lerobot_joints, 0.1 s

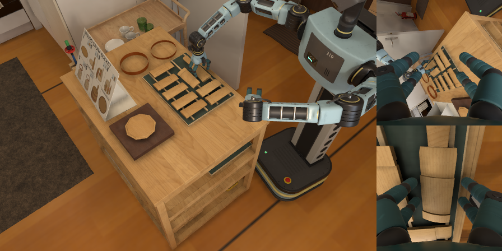R joints 89 71 -114 79 -85 69 -3, 455 -484 37, -6 -1 -100, -98 -17 6, 67, tips 19 -42 131, 19 42 131, -19 42 131, -19 -42 131. L joints 111 20 -114 59 -18 93 86, 489 33 325, -47 -56 -69, 42 54 -73, 61, tips 19 39 131, 19 -39 131, -19 -39 131, -19 38 131. Torso joints 765. Base. Camera 1043 643 1328, -23 -52 -82, -89 46 -5
{"right_j1.pos": 89.3, "right_j2.pos": 70.9, "right_j3.pos": -113.8, "right_j4.pos": 78.6, "right_j5.pos": -85.2, "right_j6.pos": 69.0, "right_j7.pos": -2.8, "right_grip.pos": 60, "right_thumb_x.pos": 18.7, "right_thumb_y.pos": -41.6, "right_thumb_z.pos": 131.2, "right_index_x.pos": 18.6, "right_index_y.pos": 41.8, "right_index_z.pos": 131.2, "right_middle_x.pos": -18.6, "right_middle_y.pos": 41.7, "right_middle_z.pos": 131.4, "right_ring_x.pos": -18.6, "right_ring_y.pos": -41.9, "right_ring_z.pos": 131.3, "left_j1.pos": 111.3, "left_j2.pos": 20.0, "left_j3.pos": -113.6, "left_j4.pos": 58.7, "left_j5.pos": -18.3, "left_j6.pos": 92.7, "left_j7.pos": 85.5, "left_grip.pos": 55, "left_thumb_x.pos": 18.6, "left_thumb_y.pos": 38.6, "left_thumb_z.pos": 131.0, "left_index_x.pos": 18.6, "left_index_y.pos": -38.7, "left_index_z.pos": 130.9, "left_middle_x.pos": -18.6, "left_middle_y.pos": -38.7, "left_middle_z.pos": 130.9, "left_ring_x.pos": -18.6, "left_ring_y.pos": 38.5, "left_ring_z.pos": 130.9, "t1.pos": 765.0, "forward.pos": 0.0, "left.pos": 0.0, "turn_left.pos": 0.0}

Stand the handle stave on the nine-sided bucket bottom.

{"right_j1.pos": 88.5, "right_j2.pos": 72.1, "right_j3.pos": -114.1, "right_j4.pos": 80.0, "right_j5.pos": -85.8, "right_j6.pos": 67.7, "right_j7.pos": -2.6, "right_grip.pos": 61, "right_thumb_x.pos": 18.7, "right_thumb_y.pos": -41.8, "right_thumb_z.pos": 131.2, "right_index_x.pos": 18.6, "right_index_y.pos": 42.2, "right_index_z.pos": 131.2, "right_middle_x.pos": -18.6, "right_middle_y.pos": 42.0, "right_middle_z.pos": 131.4, "right_ring_x.pos": -18.6, "right_ring_y.pos": -42.2, "right_ring_z.pos": 131.3, "left_j1.pos": 111.3, "left_j2.pos": 20.1, "left_j3.pos": -113.6, "left_j4.pos": 58.8, "left_j5.pos": -18.3, "left_j6.pos": 92.7, "left_j7.pos": 85.5, "left_grip.pos": 55, "left_thumb_x.pos": 18.6, "left_thumb_y.pos": 38.8, "left_thumb_z.pos": 131.0, "left_index_x.pos": 18.6, "left_index_y.pos": -39.0, "left_index_z.pos": 130.9, "left_middle_x.pos": -18.6, "left_middle_y.pos": -39.0, "left_middle_z.pos": 130.9, "left_ring_x.pos": -18.6, "left_ring_y.pos": 38.8, "left_ring_z.pos": 130.9, "t1.pos": 765.0, "forward.pos": 0.0, "left.pos": -0.1, "turn_left.pos": 0.0}
